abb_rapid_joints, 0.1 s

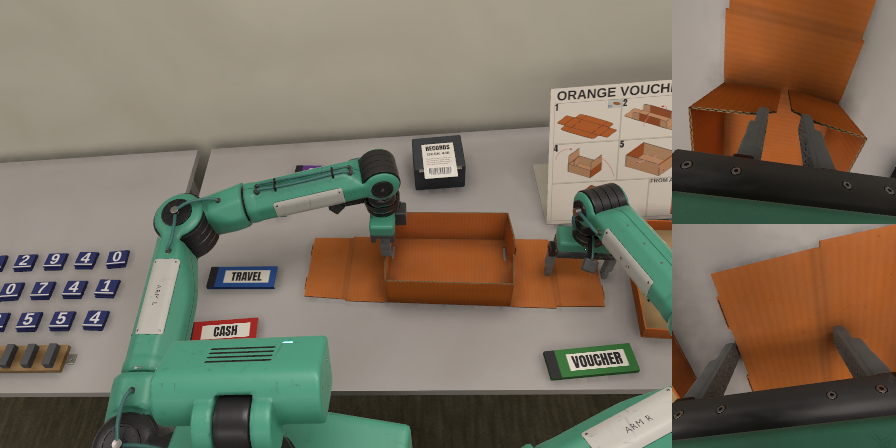R joints 104 58 -108 86 -81 83 -159, 631 -430 14, 0 3 -100, -8 100 3, 100. L joints 99 11 -89 81 98 -94 -12, 600 -42 93, 0 0 -100, 99 11 0, 32. Torso joints 451. Base. Camera -134 -228 1070, 60 24 -76, 21 -97 -14
T_ROB_R: MoveAbsJ [103.5,58.4,-107.8,86.2,-80.8,83.4,-158.6], vmax, fine, tool0;
T_ROB_R: g_MoveTo 100.5;
T_ROB_L: MoveAbsJ [99.0,10.6,-88.9,81.5,98.4,-93.8,-12.4], vmax, fine, tool0;
T_ROB_L: g_MoveTo 32.3;
Set_torso [451.5];
Set_base [0.0,0.0,0.0];

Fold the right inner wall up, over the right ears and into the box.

T_ROB_R: MoveAbsJ [103.8,58.0,-107.4,86.5,-80.2,83.9,-158.0], vmax, fine, tool0;
T_ROB_R: g_MoveTo 100.1;
T_ROB_L: MoveAbsJ [98.1,10.6,-89.4,81.6,98.0,-93.1,-12.7], vmax, fine, tool0;
T_ROB_L: g_MoveTo 34.4;
Set_torso [450.4];
